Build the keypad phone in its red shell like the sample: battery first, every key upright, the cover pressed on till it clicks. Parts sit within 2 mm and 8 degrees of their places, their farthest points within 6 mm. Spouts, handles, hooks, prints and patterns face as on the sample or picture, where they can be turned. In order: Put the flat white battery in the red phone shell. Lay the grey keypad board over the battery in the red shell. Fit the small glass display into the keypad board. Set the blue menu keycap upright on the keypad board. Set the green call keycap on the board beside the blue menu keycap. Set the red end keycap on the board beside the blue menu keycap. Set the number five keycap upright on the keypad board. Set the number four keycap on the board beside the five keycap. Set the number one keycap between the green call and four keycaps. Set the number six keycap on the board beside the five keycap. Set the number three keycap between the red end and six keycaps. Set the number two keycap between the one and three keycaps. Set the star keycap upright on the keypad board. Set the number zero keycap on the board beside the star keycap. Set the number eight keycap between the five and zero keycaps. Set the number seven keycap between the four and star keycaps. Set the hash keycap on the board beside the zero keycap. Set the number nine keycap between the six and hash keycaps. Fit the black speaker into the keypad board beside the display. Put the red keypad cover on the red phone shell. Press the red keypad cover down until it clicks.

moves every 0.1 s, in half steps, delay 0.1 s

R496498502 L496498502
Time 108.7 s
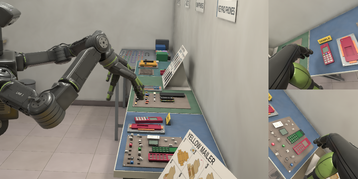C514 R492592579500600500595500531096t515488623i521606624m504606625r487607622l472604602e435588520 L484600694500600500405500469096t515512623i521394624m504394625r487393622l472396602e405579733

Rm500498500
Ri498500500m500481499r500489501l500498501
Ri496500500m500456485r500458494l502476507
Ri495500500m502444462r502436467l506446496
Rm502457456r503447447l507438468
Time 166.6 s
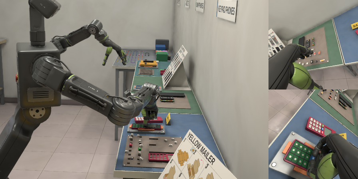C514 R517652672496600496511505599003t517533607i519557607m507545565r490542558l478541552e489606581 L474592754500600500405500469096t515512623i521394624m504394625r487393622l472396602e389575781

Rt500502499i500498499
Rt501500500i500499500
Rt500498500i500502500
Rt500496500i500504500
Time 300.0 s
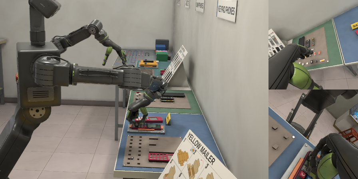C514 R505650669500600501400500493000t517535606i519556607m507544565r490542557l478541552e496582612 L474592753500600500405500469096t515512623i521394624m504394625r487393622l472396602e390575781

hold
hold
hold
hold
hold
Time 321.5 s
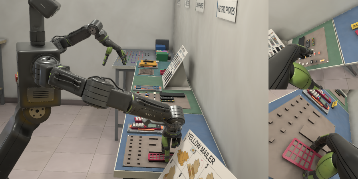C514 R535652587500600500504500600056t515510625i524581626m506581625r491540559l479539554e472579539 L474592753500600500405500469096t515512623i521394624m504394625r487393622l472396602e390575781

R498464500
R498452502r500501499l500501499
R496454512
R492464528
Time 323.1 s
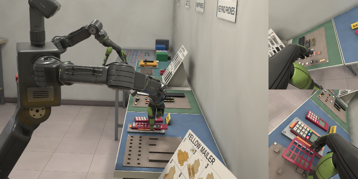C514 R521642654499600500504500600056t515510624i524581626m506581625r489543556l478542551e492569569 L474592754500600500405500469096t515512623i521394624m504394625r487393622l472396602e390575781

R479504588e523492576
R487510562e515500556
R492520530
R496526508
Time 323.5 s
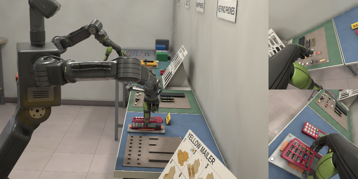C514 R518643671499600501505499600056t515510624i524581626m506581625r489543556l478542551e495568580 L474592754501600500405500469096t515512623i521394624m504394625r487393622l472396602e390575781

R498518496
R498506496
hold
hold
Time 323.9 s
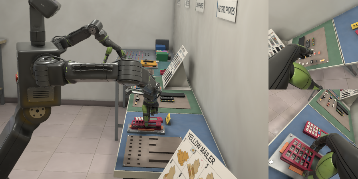C514 R517647672499600501505499600056t515510624i524581626m506581625r489543556l478542551e496570582 L474592754500600500405500469096t515512623i521394624m504394625r487393622l472396602e390575781

hold
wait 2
R500498494
hold
hold
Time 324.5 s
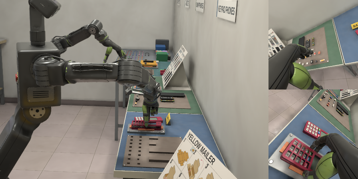C514 R518647672499600501505499600056t515510624i524581626m506581625r489543556l478542551e496570582 L474592754500600500405500469096t515512623i521394624m504394625r487393622l472396602e390575781

hold
R498502498502498500500
R498506500502496500500
R498506500
R498504500
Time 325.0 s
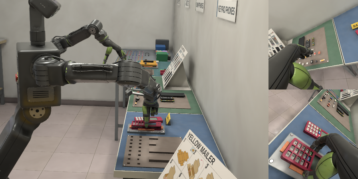C514 R518648672499600502503498600056t515510624i524581626m506581625r489543556l478542551e496571582 L474592754500600500405500469096t515512623i521394624m504394625r487393622l472396602e390575781

R498504498
R498504498
R498502498
hold
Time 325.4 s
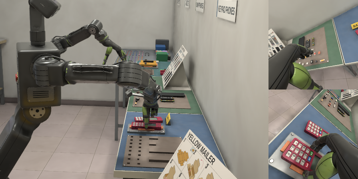C514 R517649672499600502503498600056t515510624i524581626m506581625r489543556l478542551e496572582 L474592754500600500405500469096t515512623i521394624m504394625r487393622l472396602e390575781

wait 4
R500498498
hold
Rt500507500i499497500m500496499
Rt500502500i500499500m500499500
Rt500499500i500501500m500501500
Rt500497500i500503500m500503500
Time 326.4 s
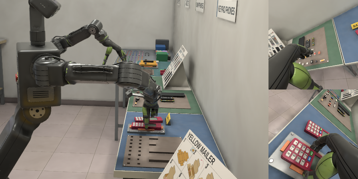C514 R518650672499600502503498600057t515509624i524581626m506581625r489543556l478542551e496573582 L474592754500600500405500469096t515512623i521394624m504394625r487393622l472396602e390575781

Rt500496500i500505500m500505500
Rm500504500
Rt500499500m500504500r500498502l500499502
Rm500502500r500499504l500499503
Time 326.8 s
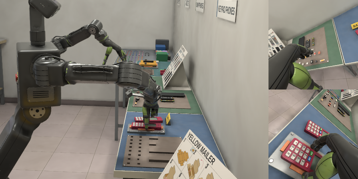C514 R518650672499600502503498600065t515505624i524586626m506586626r489543556l478542551e496573582 L474592754500600500405500469096t515512623i521394624m504394625r487393622l472396602e390575781

Rt500501500r500498507l501498506
Rl501499503
Rr500499503
Rr500500502l500500502
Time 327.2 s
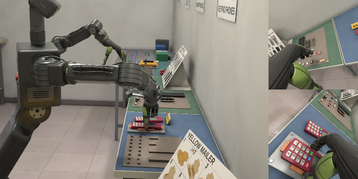C514 R518650672499600502503498600065t515506624i524586626m506587625r490541562l478540556e496573582 L474592754500600500405500469096t515512623i521394624m504394625r487393622l472396602e390575781

Rr500500502
hold
R498496498r500500502l500500502
R498492498
R498484498l501500501
R500480496r500499501
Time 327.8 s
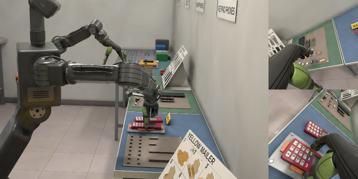C514 R518648672499600502503498600065t515506624i524586626m506587625r490541565l478540559e496572582 L474592754500600500405500469096t515512623i521394624m504394625r487393622l472396602e390575781

R500484496l501499501
R500490498t500507500i500496500m500494500
R502494498t500513500i500490500m500488500
R506496498i500490500m500488500
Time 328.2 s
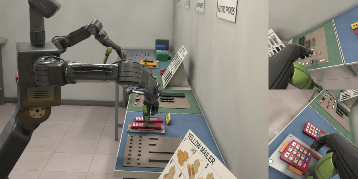C514 R518646672499600502503498600060t515509624i524585626m506584626r490540566l479539560e496571581 L474592754500600500405500469096t515512623i521394624m504394625r487393622l472396602e390575781

R508498496500502500500t500510500i500490500m500495500
R508498496t500503500m500495500
R508498496t500502500
R508498496498502498500i500497499m500497499
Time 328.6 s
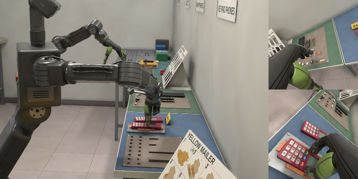C514 R520646672499600502504498600039t515520624i524573626m506574626r490540566l479539560e496571581 L474592754500600500405500469096t515512623i521394624m504394625r487393622l472396602e390575781

Rt500506499i500496499m500496499r500501498l500500498
R502496498500500500500t500501500i500500499m500499500r500501500l500500499
Ri500501500m500501500l501500500
Rr500500501l500500501
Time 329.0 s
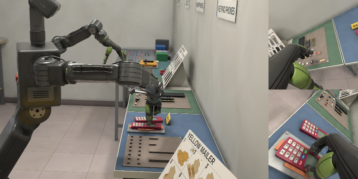C514 R521646672500600501504499600033t515523624i524571625m506571625r490541565l478539559e496571582 L474592754500600500405500469096t515512623i521394624m504394625r487393622l472396602e390575781

Rm500501500
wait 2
R498502498
R498504498
R498508498
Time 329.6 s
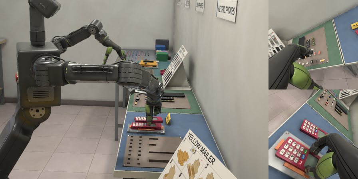C514 R521646672499600501504499600035t515522624i524572625m506572625r490540566l478539560e496572582 L474592754500600500405500469096t515512623i521394624m504394625r487393622l472396602e390575781

R498508496
R496510496
R496516496
R496522494
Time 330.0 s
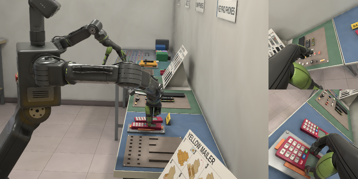C514 R521647672500600501504499600035t515521624i524571625m506572625r490540566l478539560e496573582 L474592754501600500405500469096t515512623i521394624m504394625r487393622l472396602e390575781

R496526492e500506504
R496528492t500501500i500502501e500506502
R496530492
hold
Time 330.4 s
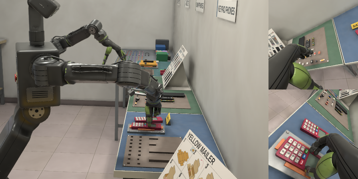C514 R521648672500600502505498600036t515521624i524571625m506572625r490540566l478539560e496572583 L474592754501600500405501469096t515512623i521394624m504394625r487393622l472396602e390575781

Rm500501501
Ri500503501
hold
hold
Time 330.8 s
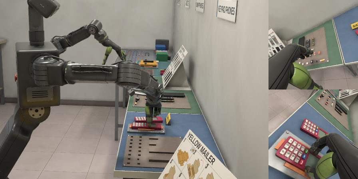C514 R521648672500600502505498600036t515521624i524571625m506572625r490540566l478539560e496573583 L474592754501600500405500469096t515512623i521394624m504394625r487393622l472396602e390575781

Rt500501501
hold
Ri500504501
hold
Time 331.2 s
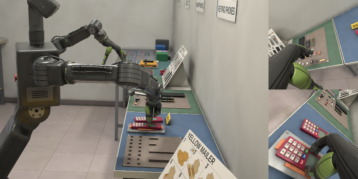C514 R521648672500600502505498600035t515521624i524572625m506572625r490540566l478539560e496573582 L474592754501600500405501469096t515512623i521394624m504394625r487393622l472396602e390575781

hold
hold
hold
hold
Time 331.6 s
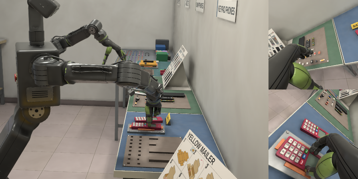C514 R521648672500600502505498600035t515522625i523572626m506572625r490540566l478539560e496572583 L474592754501600500405501469096t515512623i521394624m504394625r487393622l472396602e390575781

hold
Ri501504500
Rt499500500
hold
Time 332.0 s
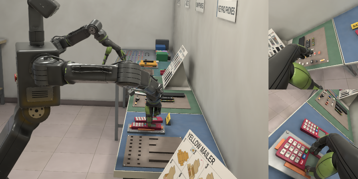C514 R521648672500600502505498600036t515522624i524572625m506573625r490540566l478539560e496572583 L474592754501600500405501469096t515512623i521394624m504394625r487393622l472396602e390575781

hold
hold
Rm500501500
Rt499501501i500502501
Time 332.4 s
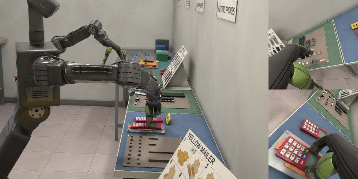C514 R521648672500600501505499600037t515521624i524573625m506572625r490540566l478539560e496572583 L474592754501600500405501469096t515512623i521394624m504394625r487393622l472396602e390575781

hold
hold
hold
Ri500501500m500499500
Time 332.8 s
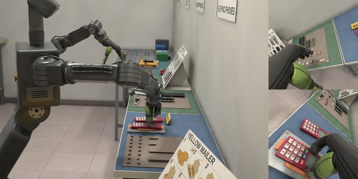C514 R521648672500600501505499600036t515522625i524573626m506573625r490540566l478539560e496572583 L474592754501600500405501469096t515512623i521394624m504394625r487393622l472396602e390575781

hold
hold
R496528492i499501500
R496526492i499500500
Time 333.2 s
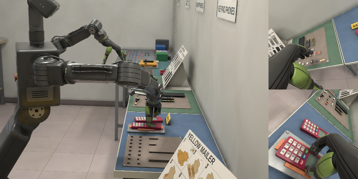C514 R521648672500600501505499600036t515522625i524573625m506572625r490540566l478539560e496572583 L474592754501600500405501469096t515512623i521394624m504394625r487393622l472396602e390575781

R496518494
R498508494t500500499
R498500496
R500492496
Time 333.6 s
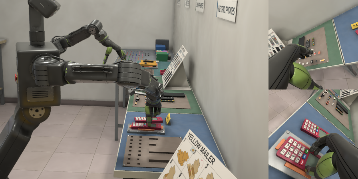C514 R521648672499600501504500600036t514522625i523574625m506572625r490540566l478539560e496572583 L474592754500600500405500469096t515512623i521394624m504394625r487393622l472396602e390575781

R498488496i500499501
R498488498i501499500
hold
R498496498
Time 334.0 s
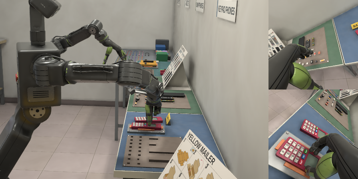C514 R521646672499600501504499600036t514522624i524573626m506572625r490540566l478539560e496571582 L474592754500600500405500469096t515512623i521394624m504394625r487393622l472396602e390575781

hold
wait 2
R498500498
R498504498
R498508498
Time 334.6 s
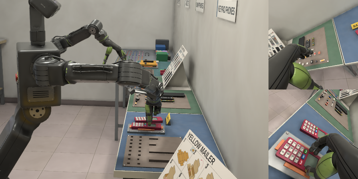C514 R521646672500600501504499600036t514522624i524573625m506572625r490540566l478539560e496571582 L474592754500600500405500469096t515512623i521394624m504394625r487393622l472396602e390575781

R500510498
R498510496
R496514496
R496520494m500501500
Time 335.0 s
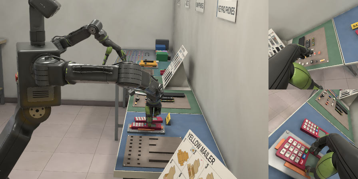C514 R521648672500600502504498600035t514521624i524572625m506572625r490540566l478539560e496573582 L474592754501600500405500469096t515512623i521394624m504394625r487393622l472396602e390575781

R496524494
R496528492t501500501i499501501
hold
R496530492t501505500i499499500m500498500r500500499l501500499
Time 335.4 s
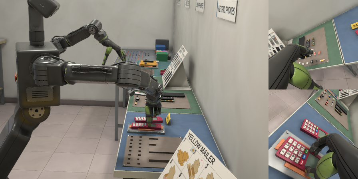C514 R521648672500600502505498600036t514521624i524571625m506572625r490540566l478539560e496573582 L474592754501600500405501469096t515512623i521394624m504394625r487393622l472396602e390575781

Rt502509499i500497499m500496499r500500497l501500497
Rt502508499
Rr500500497
Rt501505499i500498500r500500497l501501497
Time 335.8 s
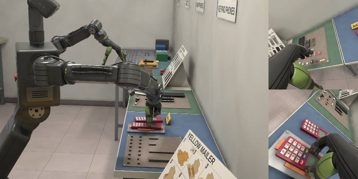C514 R521648672500600501505499600033t514522624i524571625m506569624r490540564l479539557e496573583 L474592753501600500405500469096t515512623i521394624m504394625r487393622l472396602e390575781

Rt501504500m500501501
Rr500500497l500501498
Rr500501498
hold
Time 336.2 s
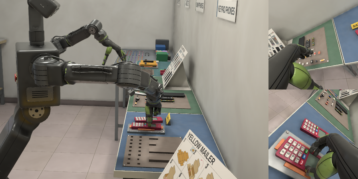C514 R521648672500600501505499600033t514522624i524571625m506569625r490540560l479540554e496573583 L474592754501600500405501469096t515512623i521394624m504394625r487393622l472396602e390575781

Rt501503500i499500500m500501500
Rr500500501l500500501
Rt501502500
Rr500500502l500500502
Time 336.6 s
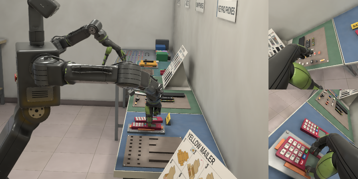C514 R521648672500600501504499600033t514522624i524571625m506570625r490541560l478540555e496573583 L474592754501600500405501469096t515512623i521394624m504394625r487393622l472396602e390575781

Rt501503500i500499500m500499500
Rt501505500i500498500l501500500
Rt501507500m500498500r500501498l501500498
hold
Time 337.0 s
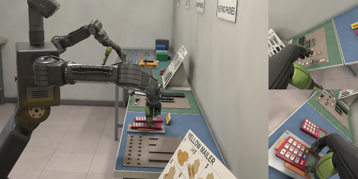C514 R521648672500600501505499600033t514522624i524571625m506569625r490541561l479540555e496573583 L474592754501600500405501469096t515512623i521394624m504394625r487393622l472396602e390575781

Rt501506500r500500497l500501498
Rt501505500m500501500r500500498
Rt501503500r500500499
Rt501502500i500499500m500502500r500500501l500499501
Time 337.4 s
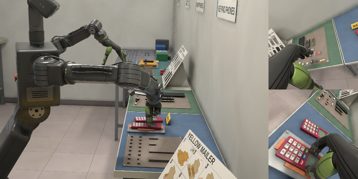C514 R521648672500600501505499600032t514522624i524571625m506568625r490542559l479541553e496573583 L474592754501600500405501469096t515512623i521394624m504394625r487393622l472396602e390575781

Rr500500502
Rt501501500r500499502l500499502
Ri500500501r500499502l501500502
Rr500500502
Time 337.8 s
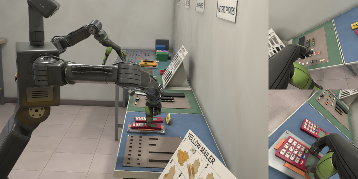C514 R521648672500600501505499600033t514522624i524571625m506569624r490541561l478540555e496573583 L474592754501600500405501469096t515512623i521394624m504394625r487393622l472396602e390575781

Rt501503500i500499500
hold
Rr500500499
Rt501504500
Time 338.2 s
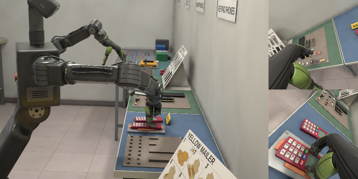C514 R521648672500600502505498600033t515522624i524570625m506570625r490541562l479540556e496573583 L474592754501600500405501469096t515512623i521394624m504394625r487393622l472396602e390575781

Rt501506500i499498500m500499500l500500499
Rt501507500m500498500r499501498l500500498
Rr499500497
Rt501505500m500499500l500500498
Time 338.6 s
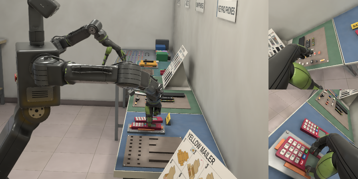C514 R521648672500600501505499600032t514522624i524571625m506568624r490541561l479540555e496573583 L474592754501600500405501469096t515512623i521394624m504394625r487393622l472396602e390575781

Rt501503500i500498500m500501500r500500499
Rt501502500i500499500
Rt501501500m500502500r500500501l500500501
Rr500500502l501500502
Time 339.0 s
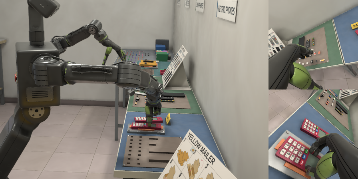C514 R521648672500600501505499600032t514522624i524571625m506569625r490541559l478540553e496573583 L474592754501600500405501469096t515512623i521394624m504394625r487393622l472396602e390575781

Ri500500501r500500503
Rl501500502
Rt501503500i500499500
hold
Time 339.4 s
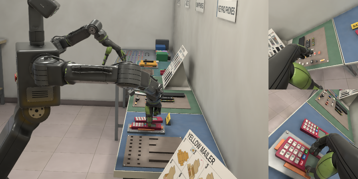C514 R521648672500600502505498600033t514522624i524570625m506570624r490541562l479540556e496573583 L474592754501600500405501469096t515512623i521394624m504394625r487393622l472396602e390575781

Rt501502500
Rt501503500
Rt501505500i500498500m500499500r500500499l500500499
Rt501507500m500498500r500500498l500500498
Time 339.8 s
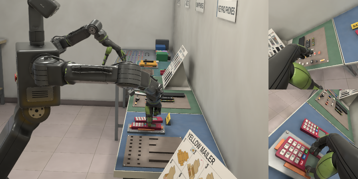C514 R521648672500600502505498600033t514522623i524570624m506570624r490541562l479540556e496573583 L474592754501600500405501469096t515512623i521394624m504394625r487393622l472396602e390575781

Rr500500497
Rl500501498
Rt501504500r500501498
Rt501502500i500499500m500501500
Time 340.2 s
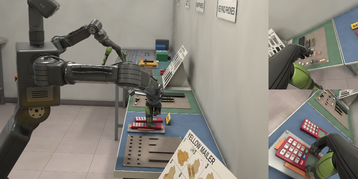C514 R521648672500600501505499600031t515523624i524571625m506568624r490541559l478541554e496573583 L474592754501600500405501469096t515512623i521394624m504394625r487393622l472396602e390575781

Rm500502500r500500501l501500500
Rt500501500l501499501
Rr500499502l501499502
Rt500500501i500500501r500500502l500499502
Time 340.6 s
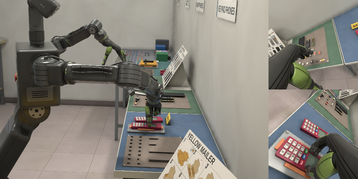C514 R521648672500600501505499600032t515523624i524570625m506570624r490541560l479540554e496573583 L474592754501600500405501469096t515512623i521394624m504394625r487393622l472396602e390575781

Rr500500502l500499502
Rr500500502
hold
hold
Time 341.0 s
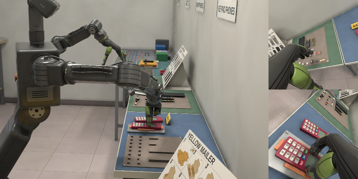C514 R521648672500600502505498600032t515522624i524570625m506570624r490541562l479539556e496573583 L474592754501600500405501469096t515512623i521394624m504394625r487393622l472396602e390575781

Rm500501501r500500501l500500501
hold
Ri500501500
hold
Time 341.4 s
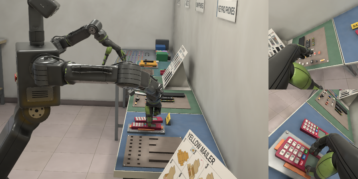C514 R521648672500600502505498600033t515522624i524570625m506570625r490541563l478539557e496573583 L474592754501600500405501469096t515512623i521394624m504394625r487393622l472396602e390575781

hold
Rr500500501
R496530490500500502500l501500501
Ri500502500m500501500
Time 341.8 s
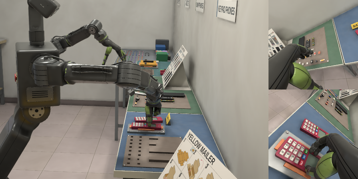C514 R521648672500600501505499600033t515522624i524570625m506571625r490541564l479539558e496573583 L474592754501600500405501469096t515512623i521394624m504394625r487393622l472396602e390575781

Ri500501500m500499500
R496528492i500502500m500501500
R496524492
R496516492
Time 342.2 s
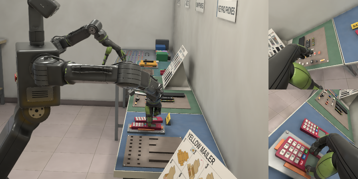C514 R521648672500600501505499600033t515523624i524571625m506571625r490541564l479539558e496573583 L474592754501600500405500469096t515512623i521394624m504394625r487393622l472396602e390575781

R496508494e500498500
R498498494
R498490496
R498488496
